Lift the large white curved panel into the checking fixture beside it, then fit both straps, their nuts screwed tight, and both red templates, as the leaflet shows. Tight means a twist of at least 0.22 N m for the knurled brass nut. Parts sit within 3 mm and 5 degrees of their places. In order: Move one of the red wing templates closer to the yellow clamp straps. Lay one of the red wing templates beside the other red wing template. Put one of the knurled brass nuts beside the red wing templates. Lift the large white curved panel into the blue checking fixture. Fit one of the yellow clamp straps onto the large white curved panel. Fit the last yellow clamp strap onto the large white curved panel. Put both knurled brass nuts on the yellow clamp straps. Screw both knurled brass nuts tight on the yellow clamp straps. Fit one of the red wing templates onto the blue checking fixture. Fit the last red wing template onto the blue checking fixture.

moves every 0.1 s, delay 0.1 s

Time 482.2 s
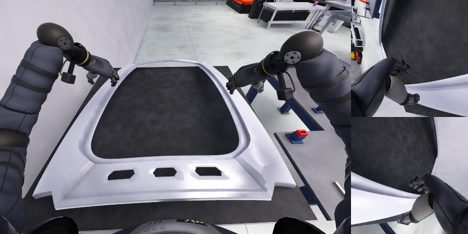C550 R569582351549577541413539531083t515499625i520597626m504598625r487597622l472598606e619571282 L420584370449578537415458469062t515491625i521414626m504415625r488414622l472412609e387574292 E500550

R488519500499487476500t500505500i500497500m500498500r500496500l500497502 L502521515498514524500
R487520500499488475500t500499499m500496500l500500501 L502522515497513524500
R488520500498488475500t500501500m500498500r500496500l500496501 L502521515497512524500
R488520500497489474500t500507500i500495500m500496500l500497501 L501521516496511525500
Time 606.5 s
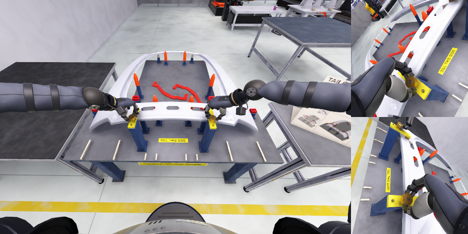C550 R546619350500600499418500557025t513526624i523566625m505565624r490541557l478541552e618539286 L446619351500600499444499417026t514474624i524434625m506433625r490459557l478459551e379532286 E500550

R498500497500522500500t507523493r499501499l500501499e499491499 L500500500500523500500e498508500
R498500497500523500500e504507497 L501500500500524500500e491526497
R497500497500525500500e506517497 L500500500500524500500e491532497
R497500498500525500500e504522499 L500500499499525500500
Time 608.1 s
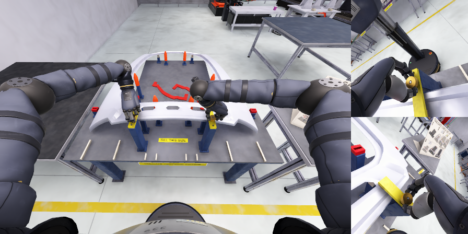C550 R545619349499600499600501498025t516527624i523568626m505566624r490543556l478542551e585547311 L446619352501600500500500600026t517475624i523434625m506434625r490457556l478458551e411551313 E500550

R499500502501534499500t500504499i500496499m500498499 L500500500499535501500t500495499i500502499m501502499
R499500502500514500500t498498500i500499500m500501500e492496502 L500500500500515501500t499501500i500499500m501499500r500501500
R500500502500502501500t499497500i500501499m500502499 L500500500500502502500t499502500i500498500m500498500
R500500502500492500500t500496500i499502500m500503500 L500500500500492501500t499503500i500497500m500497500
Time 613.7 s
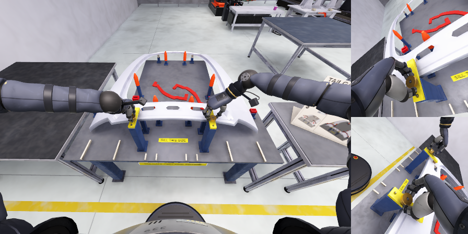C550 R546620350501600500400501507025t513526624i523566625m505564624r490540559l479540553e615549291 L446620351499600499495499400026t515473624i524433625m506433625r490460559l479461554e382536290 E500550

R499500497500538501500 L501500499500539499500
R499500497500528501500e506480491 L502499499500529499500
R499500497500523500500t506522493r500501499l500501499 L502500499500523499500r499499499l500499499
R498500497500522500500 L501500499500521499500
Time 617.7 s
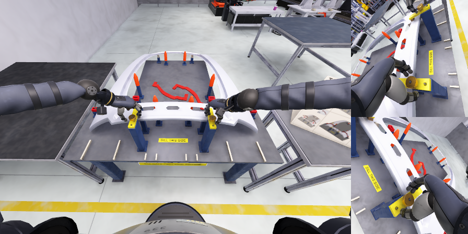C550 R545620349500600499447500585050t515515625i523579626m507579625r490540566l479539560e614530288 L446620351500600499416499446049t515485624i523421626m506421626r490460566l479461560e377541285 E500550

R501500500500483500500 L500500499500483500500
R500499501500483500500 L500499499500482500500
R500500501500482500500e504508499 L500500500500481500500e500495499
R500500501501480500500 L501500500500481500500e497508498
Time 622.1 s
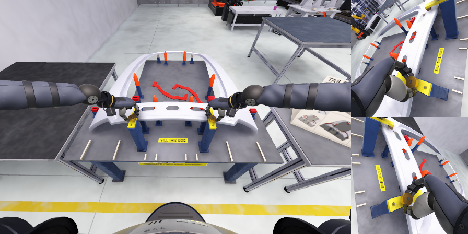C550 R546620349500600499438500578025t512526624i523567625m506565624r490542556l478541551e619538285 L446620352499600500423499436025t515475624i523433625m506436625r490458556l478458551e378537285 E500550

R497500497500524500500e504523499 L501500497499524499500
R497500497500524500500e500525502 L501499497500525499500
R496500498500531500500e497528507 L501500497499532499500
R496500498500542499500 L501500498499542500500
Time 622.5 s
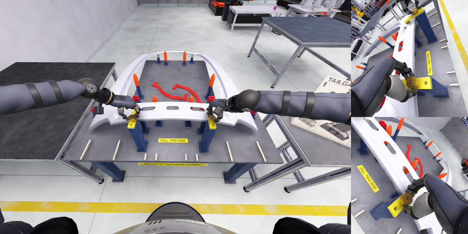C550 R546620350499600499474501597025t513526624i523567625m506565624r490543556l478541551e619549286 L445620352500600500404500472025t515474624i523433625m506435625r490458556l478458551e378545288 E500550

R496500498500549499500 L500500498499549500500
R496500499500554500500 L500500498499555499500
R495500499500557500500e459508536 L500500498499558500500e539507536
R496500500500558499500t508522493e453506536 L500500498499559500500
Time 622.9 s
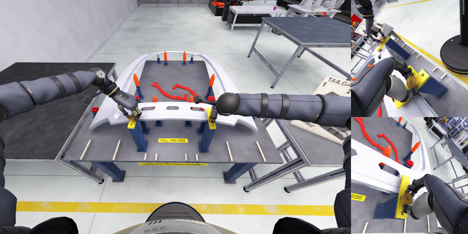C550 R546620349498600499551501586025t514526624i523567625m506565624r490543556l478541551e607554298 L446620352500600500413500549025t515475624i523433625m506436625r490458556l478458551e391552301 E500550

R496500501500558499500e452505532 L500500498499559500500
R496500501499559499500e453491528 L499500499499559501500t502477493r500499500
R496500501499559499500 L499500499499559501500
R497500502499559499500e455468519 L499500499500559501500e531494515
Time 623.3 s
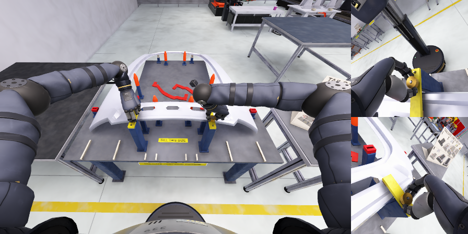C550 R546620349499600500599501515025t514527624i523567625m506565624r490543556l478541551e589554310 L446620352501600500483500599025t516475624i523434625m506436625r490457556l478458551e409552312 E500550

R498500502500550499500t505513497i499492498m500496499e460456514 L499500500500550501500t501485496i500507498m500505498
R499499503501530499500t500501500i500498500m500499500 L498500500499530501500t499497500i500501500m500501500
R499499503500511500500t499498500i500501500m500501500 L498500501500511501500t498501500i500499500m500498500
R500500502500501500500t500497500i500502500m500502500 L499500501500501501500t497502500i499498500m500497500
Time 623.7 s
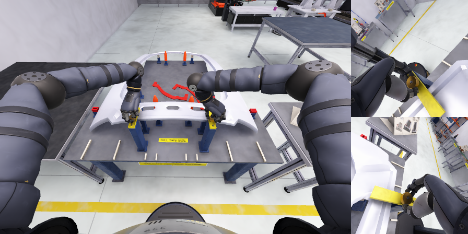C550 R545620349499600500595500467028t513526624i524569626m506567625r490543556l478541551e579543313 L446620351501600499531500595028t518477625i523432626m506436625r490457556l478458551e415550314 E500550

R499500501500490500500t501496500i500503500m500503500 L499500501500490501500t498503500i500497500m500496500
R499499501500473500500t501494500i500505500m500506500r500499501l500499501 L499500500500473501500t499505500i500494500m500492500r500501501l500501501
R500499500500460500500t501491501i500508500m500511500r500499502e513486494 L499500500500460501500t499508500i500490500m500486500r500500503e486504493
R500500499500456500500m500511500r500498506l500499504 L499500500500456500500t499506500i500492500m500489501r500501505l501502505
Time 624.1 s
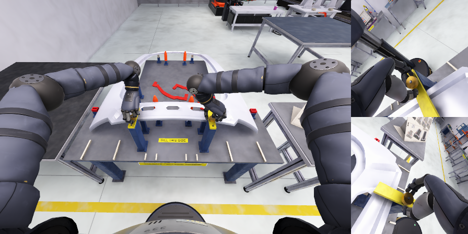C550 R545620349499600500600501502040t514519624i524575626m506574625r490542557l478541551e583540311 L446620351499600499496501600041t516482625i523426626m506426625r490458557l478459551e412551313 E500550

R500499499500455500500m500506500r500499504l501499504e520485490 L500500499501455500500m500495501l501501504
R500500500500455500500m500501500l501499506 L500500499500455500500r500503504l501501506
R500500500501455500500t501502500i500498500m500496500r500498503e527488485 L501500499500455500500t500498500i501500500m500503500r500502504e467499481
R500500499501456501500r500498503l500500504 L500500500501455500500t500497500r500501504l500501504
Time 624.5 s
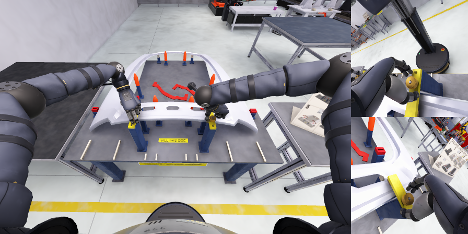C550 R545620349500600500576500565049t515515625i524578626m506579625r490540562l479539557e593535306 L446620351499600499434500575049t515485625i523422626m506422626r490460563l479461558e399552306 E500550

R500499499500464501500t500506500i500494500m500495500r500500505l500500502 L500499500501463499500t500494500i500505500m500506500r500500503
R501499499500482500500i500494500m500495500r500501503 L501499499500482499500t500495500i500505500m500506500
R501500500500497500500t500505500i500494500m500495500 L501500500500497499500t500495500i500505500m500506500
R500501501500502500500t500505500i500493500m501495500 L500501501t500495500i500505500m500506500
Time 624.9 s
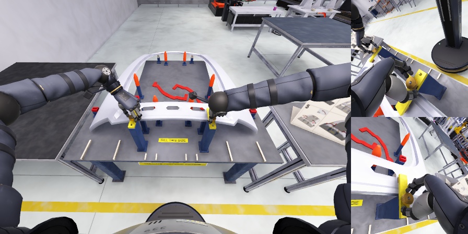C550 R545620349500600500551500586036t515521625i524572626m506573625r490540566l478539559e599534303 L446620352500600499413500550036t515479625i524428625m506428626r490460566l478461560e392552302 E500550

Rt500505500i500493500m501495500 L499500501500501500500t500495500i500505500m500506500
Rt500505500i500493500m500495500 Lt500495500i500505500m500506500
Rt500502500i500499499m499500500 Lt499498500i500505500m500503500
Rt501508498i499494498m500497499r500500499 L500500499t500493498i499503499m500504498
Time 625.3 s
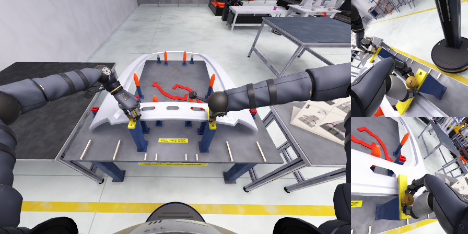C550 R545620349500600500552500585029t515524625i524568626m506569626r490540566l478539559e599534302 L446620351500600499414500551029t515476625i524433626m506433626r490460566l478461560e391552301 E500550

Rt501516496i498490497m500493497r500500497l501500498 L500500499t501484495i499506498m500507496r500499498l501499498
Rt502523493i498485496m500488496 Lt502476492i498509497m500511495r500500497
Rr500500497l501500497 L500500499t502476493i499510497r500500497l501499497
Ri498486496r500500497 Lm500511496r500500497
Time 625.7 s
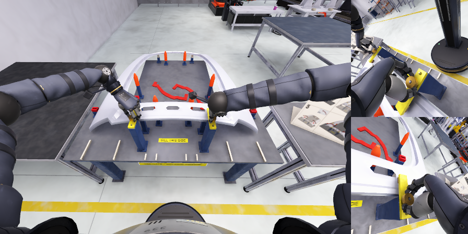C550 R545620349500600499552500585026t515527624i524566626m506568625r490540563l479539557e599534302 L446620351500600499414500551026t515474624i524433625m506434625r490460563l479460558e392552301 E500550

Rl501500498 Lr500500497l501500498
Rt503522493r500500497l500500498 Lr500500497l500500498
Rt503524492i498485496m500488496l500500498 Lt502475492i498511497m500512495r500500497l500500498
Rt505536485i497479493m499483493r500501497l500500498 Lt504464485i497517494m499518492l500500498
Rt505537484i496478492m499482492l500501498 L500500498500501500500t504462484r500499497l500499498
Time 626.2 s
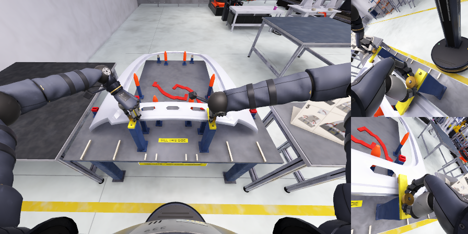C550 R545620349500600500552500585025t515527624i525566626m506568625r490540559l479539554e599534302 L446620351500600499414500551025t515474624i524434625m506434625r490460559l479460554e391552301 E500550

R500499500500506500500t505538483i496478492m499481492r500501498l500501498e495498503 L500499498500506500500t505461483i497518494m499519492l500499498e505497504
R500499499500513500500 L500499499500513500500l500499498
R501499499500517500500r499501499l500501499 L500500499500517500500
R501499499500517500500 L500500498500517500500t503462484r500499499l500499499
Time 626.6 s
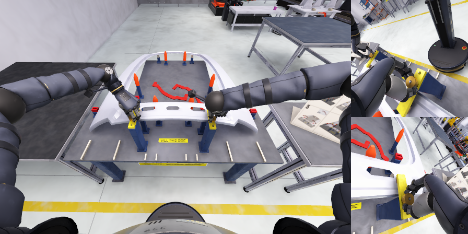C550 R545620349499600500565501576024t513527624i525565626m505568625r490541557l478541552e596534304 L446620351500600499423500564024t518473624i523433625m505436625r490459557l478459552e395552303 E500550

R500499499500512500500 L500499498500512500500
Rt507538483m500481492r500501499l500501499 Lt499462483i498519493m501517492r500498499
hold
Lt496462483
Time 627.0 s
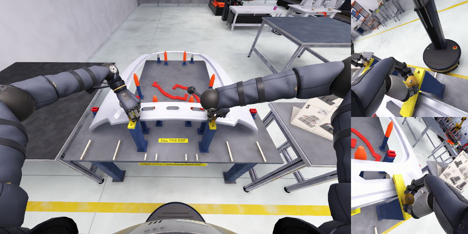C550 R545620349499600500573501569024t512527624i525564626m506568625r490542556l478542551e594535305 L446620352500600499430500571024t521473624i523433625m505436625r490457556l478458551e397553305 E500550

Rt509538483r500501500
hold
hold
R500499498 Lt495462483
hold
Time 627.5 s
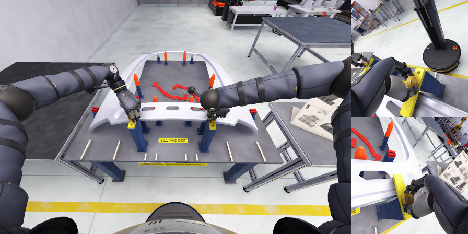C550 R545620349499600500572501569024t513527624i525565626m506568625r490543556l478542551e594535305 L446620352500600499430500571024t520474624i523433625m505436625r490457556l478458551e397553305 E500550

Rt509538483i495478492
R500499498
Lt495462483
R500499498500504500500 L499500498500504500500
